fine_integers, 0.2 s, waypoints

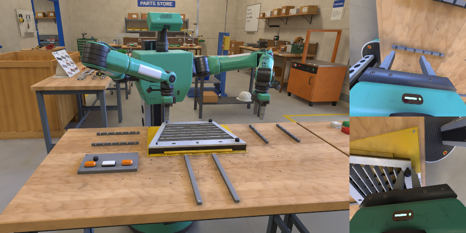R 324 -61 71, 0 0 -100, -97 25 0, 19. L 491 390 88, 0 0 -100, 97 -26 0, 70. Base. Camera 1454 -451 509, -88 34 -34, 35 94 1
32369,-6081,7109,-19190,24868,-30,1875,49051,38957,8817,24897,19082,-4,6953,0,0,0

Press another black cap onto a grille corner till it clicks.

32418,-6234,7079,-19182,24858,-30,770,49062,38930,8821,24897,19080,-5,6953,9,-1,-4
